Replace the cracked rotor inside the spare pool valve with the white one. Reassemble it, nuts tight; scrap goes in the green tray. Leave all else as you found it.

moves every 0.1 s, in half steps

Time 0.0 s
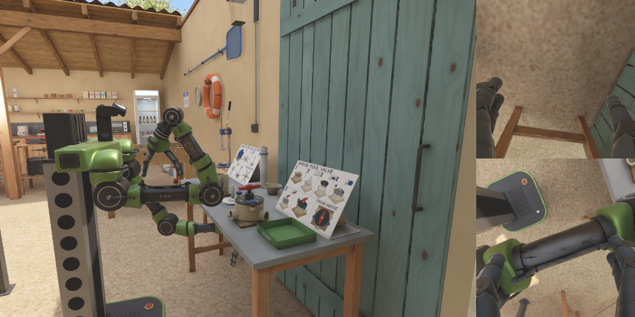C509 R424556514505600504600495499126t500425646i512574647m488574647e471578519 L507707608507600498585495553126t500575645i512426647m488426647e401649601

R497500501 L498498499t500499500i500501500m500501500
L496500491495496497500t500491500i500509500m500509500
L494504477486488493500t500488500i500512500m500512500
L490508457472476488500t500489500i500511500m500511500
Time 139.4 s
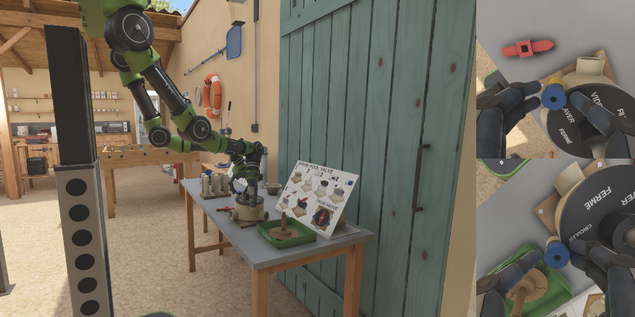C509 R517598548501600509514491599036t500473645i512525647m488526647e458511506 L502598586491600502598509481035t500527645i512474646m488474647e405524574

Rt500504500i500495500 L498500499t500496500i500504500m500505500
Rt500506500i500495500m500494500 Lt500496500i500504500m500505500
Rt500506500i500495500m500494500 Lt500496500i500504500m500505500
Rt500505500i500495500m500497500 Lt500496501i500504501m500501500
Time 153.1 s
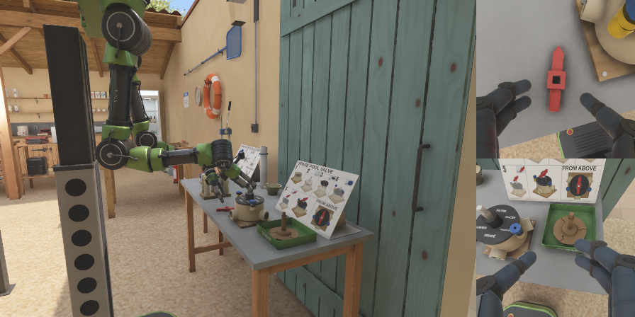C509 R509570508558571540557500418048t500467645i512532646m488532647e401528467 L478612601539592502506500400062t500540645i512461647m488461646e385529577

L500500500
R497500501
hold
hold
hold
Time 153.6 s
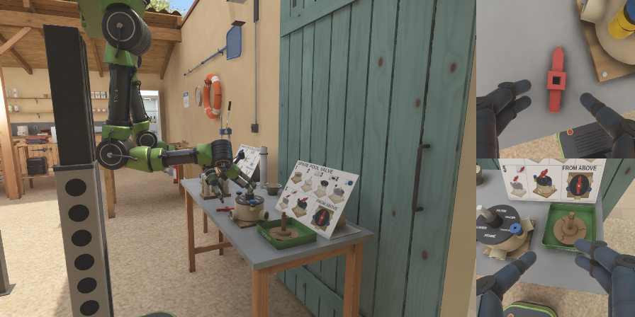C509 R509570508558571540557500418048t500467645i512532646m488532647e401528467 L478612601539592502506500400062t500540645i512461647m488461646e386529577

L503510499t500496500i500504499m500504500
L507520499t500495500i500505499m500505500
L514534497i500505500m500505500
L518542499t500495500i500505500m500505500
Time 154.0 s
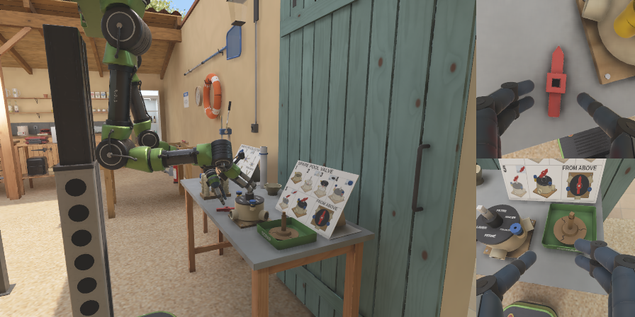C509 R509570508558571540557500418048t500467645i512532646m488532647e401528467 L479616601539592502506500400053t500536645i512466646m488466646e388528578

L520546498t500495500i500504500m500505500
L520546498500498500500i500505500m500505500
L516538498t500496500i500504500m500505500
L512528499t500496500i500504500m500505500
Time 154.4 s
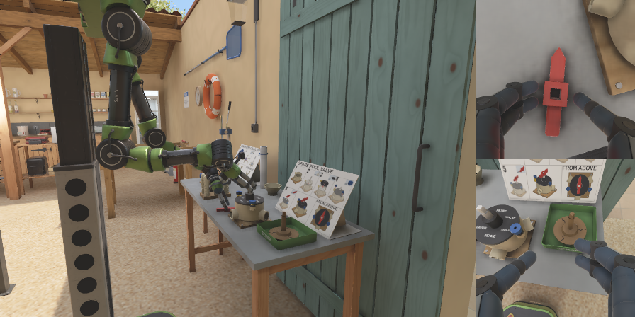C509 R509570509558571540557500418048t500467645i512532646m488532647e401528467 L483623601539592502506500400042t500530645i512471646m488471646e395526581

L505516498t500496500i500504500m500505500
Lt500496500i500504500m500505500
L498502499t500496500i500504500m500505500
Lt500496500i500504500m500505500
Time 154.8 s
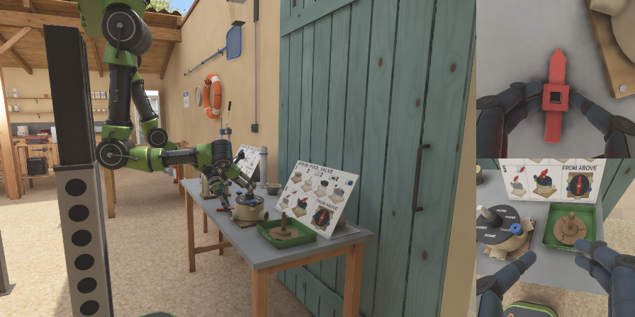C509 R509570508558571540557500418048t500467645i512532646m488532647e401528467 L484625601539592502506500400032t500526645i512475646m488477646e397526582

Lt500496500i500504500m500505500
Lt500501500i500504500m500500501
Li500504500m500499500
Lt500497499i500501500m500503499
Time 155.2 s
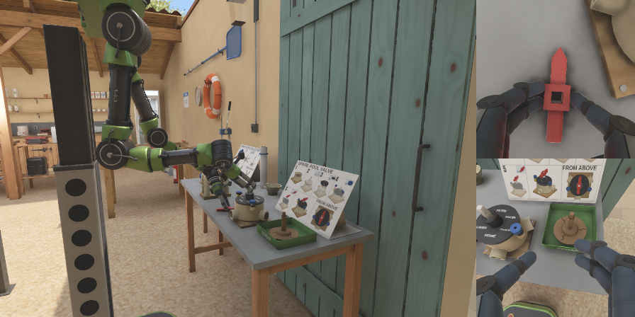C509 R509570508558571540557500418048t500467645i512532646m488532647e401528467 L483625601539592502506500400031t500526645i512479646m488478647e397526583

Lt500491498i500503499m500506498
Lt500486496i500506498m500510497
L500488500t500487496i500508497m500510497
L500468500i500509497m500511497
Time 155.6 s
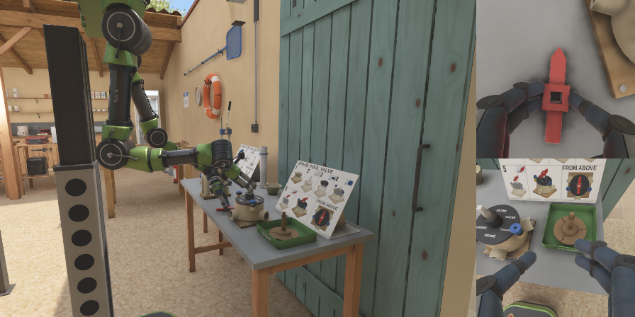C509 R509570508558571540557500418048t500467645i512532646m488532647e401528467 L484624601539592502506500400027t500523645i512478646m488479646e397526582

L501440498501498498500
L502412495501494498500
L507390490500490500500
L507374488500488500500
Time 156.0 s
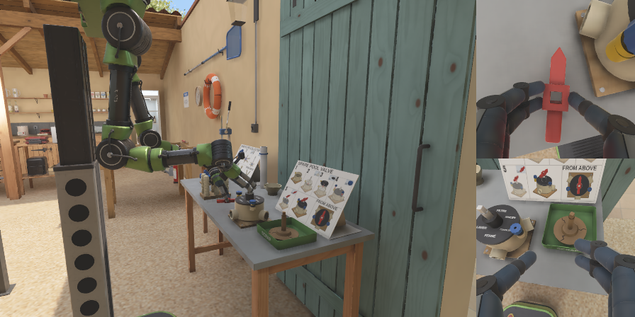C509 R509570508558571540557500418048t500467645i512532646m488532647e401528467 L484609600539592504510500401027t500523645i512478646m488479647e390528578

L510366487500486500500
L510362487500486500500
L515368480500486500500
L523380473500486500500
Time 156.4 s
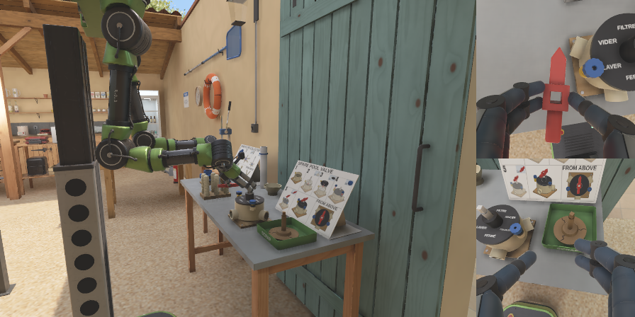C509 R509570508558571540557500418048t500467645i512532646m488532647e401528467 L487587598538592507518500402027t500523645i512478646m488479647e384529575

L535404459500484500500
L550428445500484500500
L565454430500484500500
L576478415500484500500
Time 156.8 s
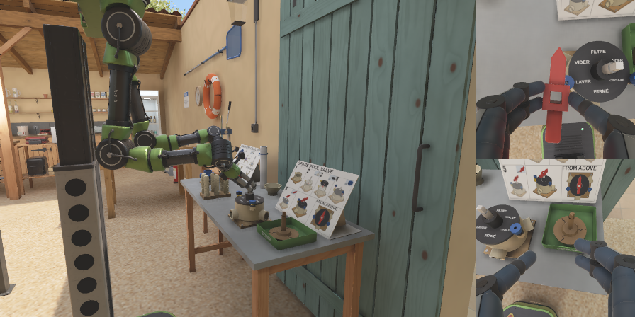C509 R509570508558571540557500418048t500467645i512532646m488532647e401528467 L494576590537592511526501403027t500523645i512478646m488479647e387529574

L585494406498484499500
L588502403499484497500
L580504411499486497500
R498498499 L564502428499488497500
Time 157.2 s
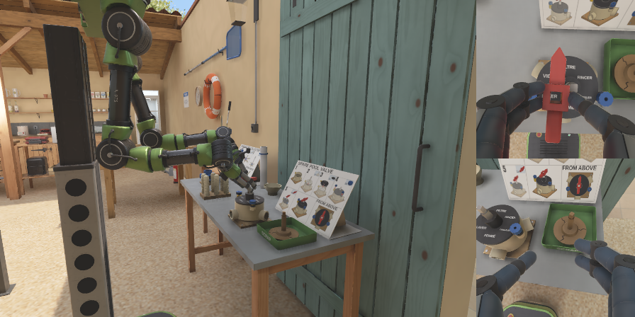C509 R509570508558571540557500418048t500467645i512532646m488532647e401528467 L510576573536592514536500407027t500523645i512478646m488479647e396527572

L541502450
L520500474
hold
L499498497500500500500
